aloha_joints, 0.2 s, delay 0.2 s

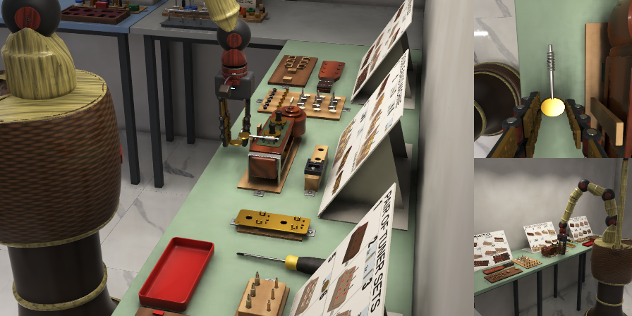R joints 2 14 45 99 7 20 -74, 498 -7 44, 2 4 -100, 91 -41 0, 35. Torso joints 264. Camera 243 -1487 779, 15 87 -47, 98 -17 0
[0.039, 0.247, 0.781, 1.736, 0.115, 0.357, -1.293, 0.27, 0.264]

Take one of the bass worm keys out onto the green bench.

[0.039, 0.274, 0.793, 1.720, 0.123, 0.336, -1.300, 0.23, 0.264]
